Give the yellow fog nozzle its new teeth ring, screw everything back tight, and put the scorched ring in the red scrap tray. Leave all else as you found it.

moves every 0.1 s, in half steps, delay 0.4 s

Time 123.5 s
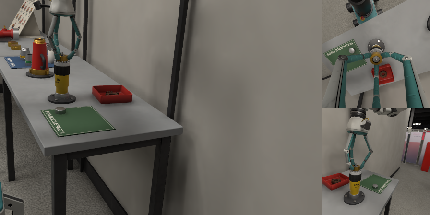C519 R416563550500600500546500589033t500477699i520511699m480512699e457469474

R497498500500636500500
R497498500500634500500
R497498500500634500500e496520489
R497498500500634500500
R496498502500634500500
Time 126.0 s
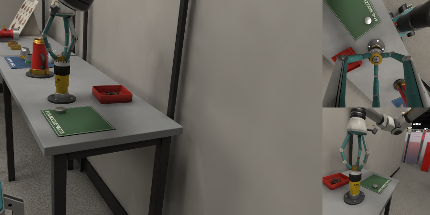C519 R416564550500600500421500561033t500477699i520512699m480511699e447501467

R496498502498430499500t500497500i502501500m498501500
R497498500500392500500t500494500i505503500m495503500
R497498500500370500500
R497498500500364500500t500497501
R497498500500362500500
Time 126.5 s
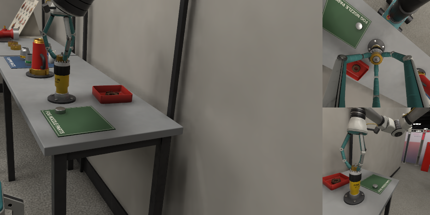C519 R416564550500600500438500579038t500475699i522513699m478513700e445504467

R499498502500362500500i501500500
R497498500500362500500e518456500
R497498500500362500500
R497496500500362500500
R499498502500362500500
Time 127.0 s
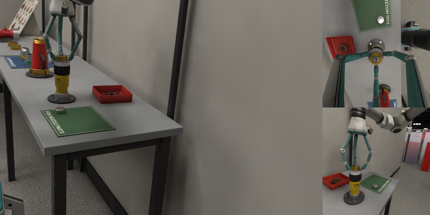C519 R415564550500600500400500493050t500468700i527516699m473516700e450495468

R497498500500360500500
R497498500500360500500
R496498502500362500500
R496498502500362500500
R499498502500362500500
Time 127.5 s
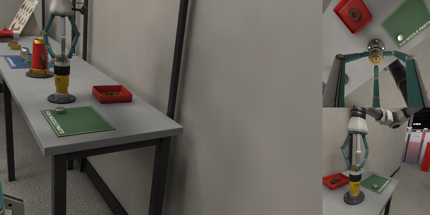C519 R416563550500600500444500417050t500468700i528516699m473516700e452488469

R499498502500362500500t500506500i496498500m505497500
R499498502500362500500
R497498500500360500500t500506500i496498500
R497498500500360500500t500506500i496498500m505497500
R497498500500384500500t500506500i496498500e506472502
